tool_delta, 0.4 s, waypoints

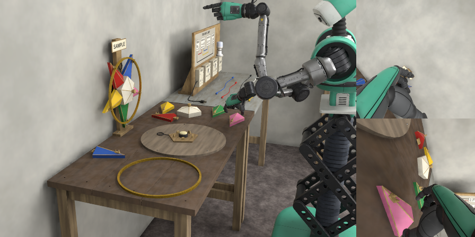R 306 666 2033, 25 80 55, -91 0 41, 49, tips 15 3 124, 15 91 125, 6 44 74, -10 40 66, -21 39 60. L 171 110 1829, -49 13 86, 87 10 48, 72, tips 15 12 123, 15 -106 124, 6 -44 74, -10 -40 66, -21 -39 60. Base. Camera 720, 0 33 95, 100 0 0

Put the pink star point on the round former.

R523496533501500501501t500500500i500501500m500500500r500500500l500500499 L500500500500500500499t500500500i500500500m500500500r500500500l500500500
